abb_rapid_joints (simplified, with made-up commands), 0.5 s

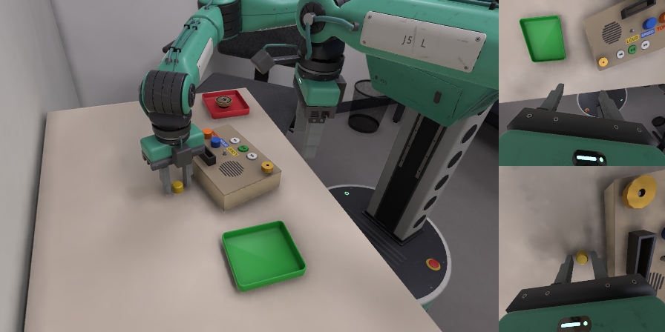R joints 84 21 -90 70 85 -86 -43, 710 -105 19, 1 0 -100, -100 -4 -1, 35. L joints 106 26 -97 105 104 -87 -133, 527 53 170, 0 0 -100, -51 -86 0, 70. Torso joints 497. Base. Camera 902 397 506, -46 -62 -63, -83 56 6
T_ROB_R: MoveAbsJ [83.8,20.8,-89.6,70.2,84.8,-85.8,-42.6], v10, fine, tool0;
T_ROB_R: g_MoveTo 34.6;
T_ROB_L: MoveAbsJ [106.3,26.3,-97.0,105.1,104.2,-86.5,-133.0], v10, fine, tool0;
T_ROB_L: g_MoveTo 69.8;
Set_torso [496.9];
Set_base [0.0,0.0,0.0];

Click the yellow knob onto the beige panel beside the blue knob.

T_ROB_R: MoveAbsJ [83.5,20.9,-89.6,70.3,84.6,-85.5,-42.5], v10, fine, tool0;
T_ROB_R: g_MoveTo 0.0;
T_ROB_L: MoveAbsJ [106.4,26.3,-97.0,105.1,104.2,-86.6,-133.0], v10, fine, tool0;
Set_base [0.0,-0.1,0.0];
